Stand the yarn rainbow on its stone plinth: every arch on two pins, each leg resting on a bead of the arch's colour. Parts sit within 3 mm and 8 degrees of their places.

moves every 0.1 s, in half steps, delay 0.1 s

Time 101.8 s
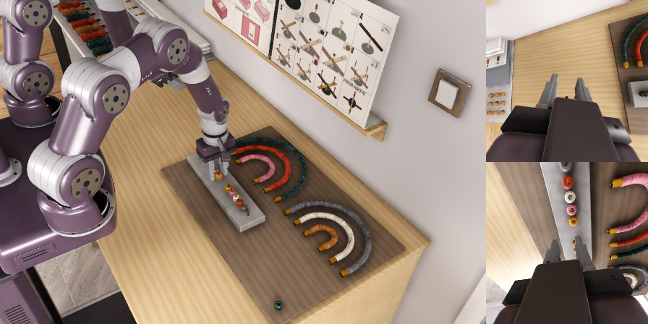C542 R487723474500600500586500552031e465605447 L453695558549572549529540413036e410587514

R540502398
R540504398
R540506398
R540508398
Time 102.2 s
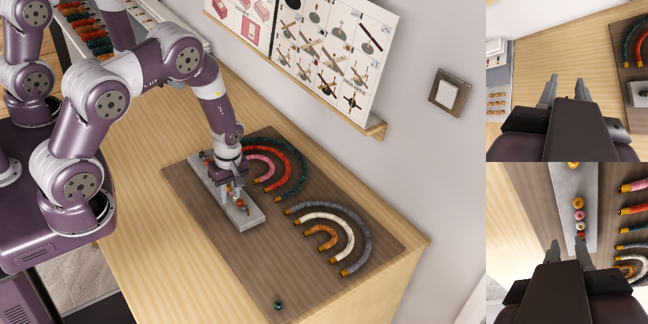C542 R496724452500600500586500552031e473603435 L453695558549572549529540413036e410587514

R540508398
R540508398
R540508398
R539510399
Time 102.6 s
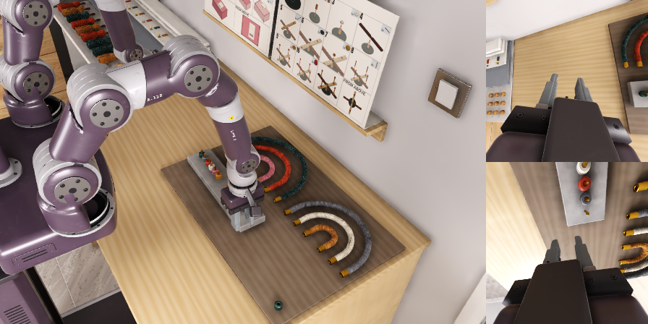C542 R505725431500600501586500552031e481604421 L454695558549572549529540413036e410587514

R539512399
R539512399
R540512398
R540512398
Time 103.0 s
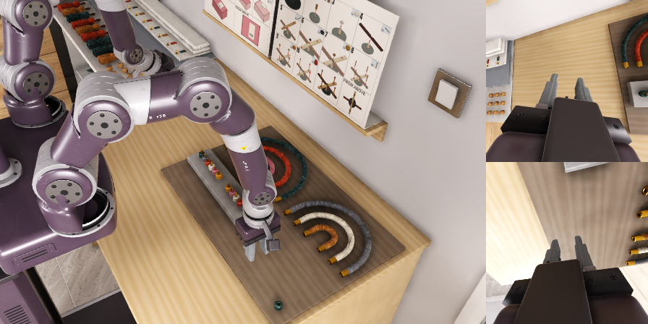C542 R514728410500600501586500552031e487607406 L454695558549572549529540413036e410587514

R539514399
R539514404
R533512421
R522510443
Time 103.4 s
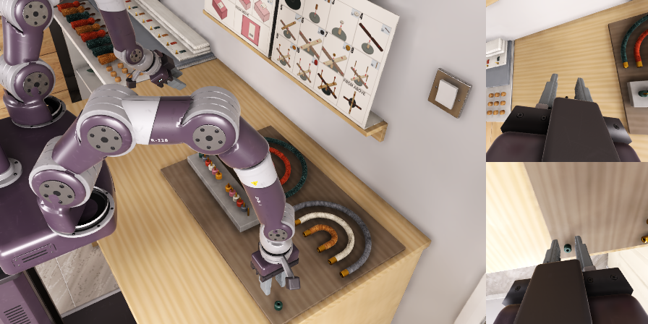C542 R522731390499600501586500552031e491612393 L454695558549572549529540413036e410587514

R511504467
R504500486
hold
hold
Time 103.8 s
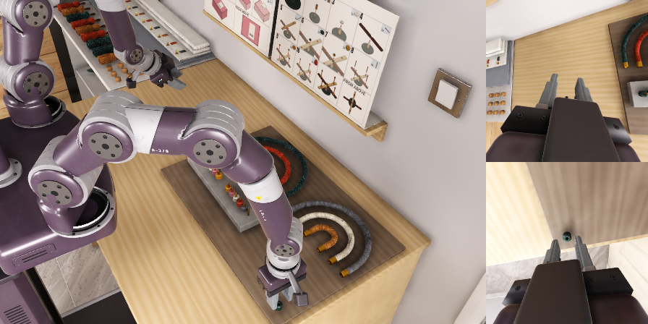C542 R524732386500600500586500552031e491613390 L454695558549572549529540413036e410587514

hold
R497514501
R497528501
R497534501
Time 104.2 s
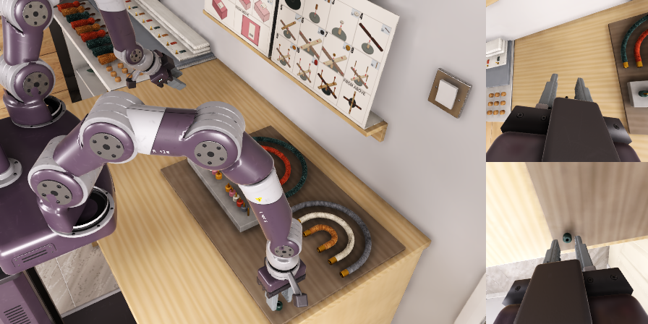C542 R523735386500600500586500552031e492616390 L454695558549572549529540413036e410587514

R497530501
R497518501
hold
hold
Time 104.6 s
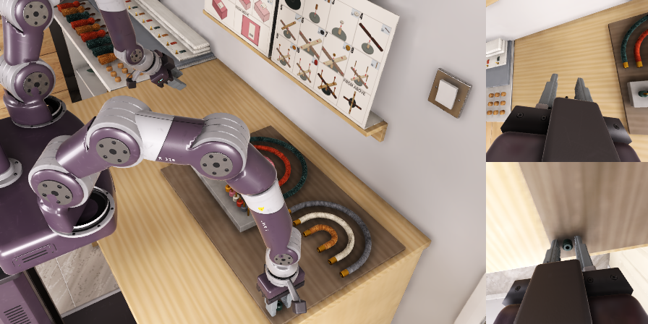C542 R523740386500600500586500552031e493620390 L454695558549572549529540413036e410587514

R498496499498500499482
hold
hold
hold
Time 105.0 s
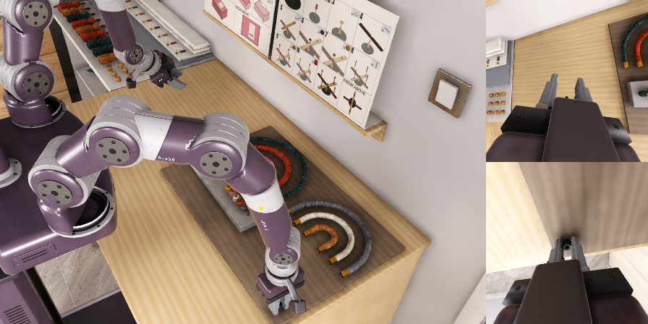C542 R524740386500600499586500552018e493619390 L454695558549572549529540413036e410587514

hold
R497498501501500498494
hold
R497498501500502500500
hold
R500498500500500500500
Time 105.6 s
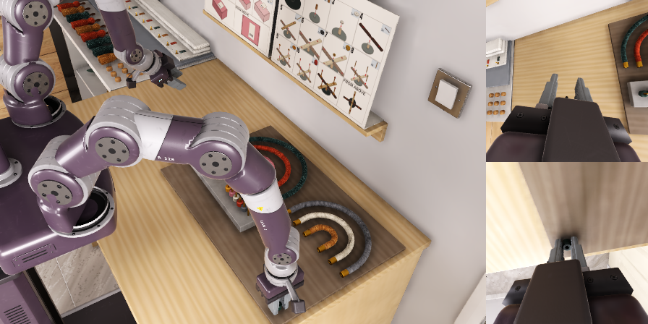C542 R523740386500600500586500551018e493619390 L454695558549572549529540413036e410587514

hold
hold
R497484501
R497466505
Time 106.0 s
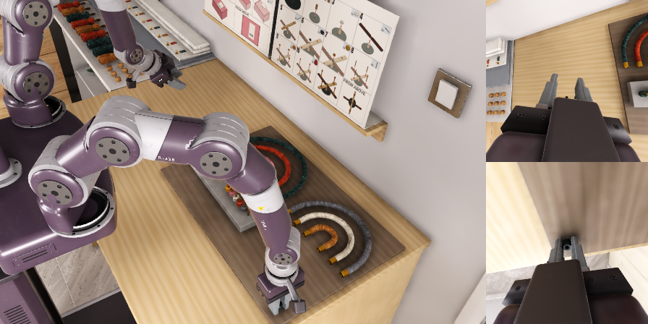C542 R523739386500600500586500551018e493618390 L454695558549572549529540413036e410587514

R491456530
R483456558
R478466581
R476478596
